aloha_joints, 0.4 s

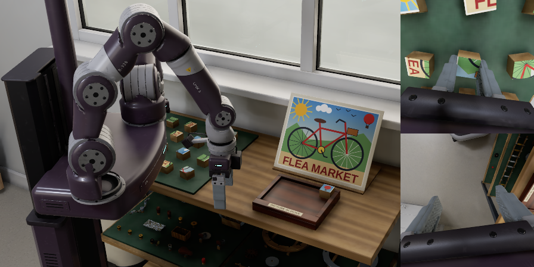R joints -22 11 21 120 0 29 22, 341 -73 251, 0 0 -100, 0 100 0, 94. L joints 103 59 21 74 0 25 -43, -42 622 39, 0 -1 -100, -87 50 0, 35. Torso joints 759. Base. Camera 585 -1274 1085, -21 85 -48, 98 21 -6
[1.801, 1.036, 0.371, 1.297, -0.008, 0.444, -0.745, 0.37, -0.383, 0.189, 0.363, 2.086, 0.000, 0.503, 0.383, 1.00, 0.759, 0.000, 0.000, 0.000]

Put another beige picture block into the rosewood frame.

[1.696, 0.800, 0.443, 1.526, -0.009, 0.381, -0.641, 0.29, -0.383, 0.190, 0.363, 2.086, 0.000, 0.504, 0.382, 1.00, 0.759, 0.000, 0.000, 0.000]
